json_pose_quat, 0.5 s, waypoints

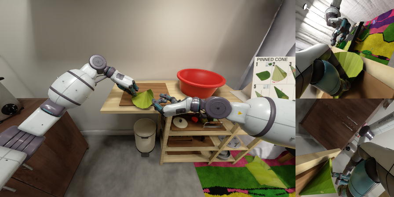R 691 -57 99, 86 51 -3, -50 83 -26, 16, tips 21 33 153, 23 83 155, 9 55 93. L 793 88 63, 30 -36 -89, 43 88 -21, 0, tips 22 -48 153, 25 -66 155, 9 -55 83. Base. Head 0 36. Camera 266 0 403, 81 0 -58, 0 -100 0
{"right": {"position": [0.691, -0.057, 0.099], "rotation": [0.689, -0.280, 0.661, 0.094], "gripper": 0.016, "thumb": [0.021, 0.033, 0.153], "index": [0.023, 0.083, 0.155], "middle": [0.009, 0.055, 0.093]}, "left": {"position": [0.793, 0.088, 0.063], "rotation": [0.189, 0.198, 0.950, -0.148], "gripper": 0.000, "thumb": [0.022, -0.048, 0.153], "index": [0.025, -0.066, 0.155], "middle": [0.009, -0.055, 0.083]}, "base": [0.000, 0.000, 0.000], "head": [0.000, 0.620]}

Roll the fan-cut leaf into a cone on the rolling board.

{"right": {"position": [0.699, -0.054, 0.099], "rotation": [0.689, -0.283, 0.660, 0.097], "thumb": [0.021, 0.032, 0.153]}, "left": {"position": [0.793, 0.089, 0.063], "thumb": [0.023, -0.053, 0.152], "index": [0.025, -0.062, 0.154], "middle": [0.009, -0.054, 0.083]}}
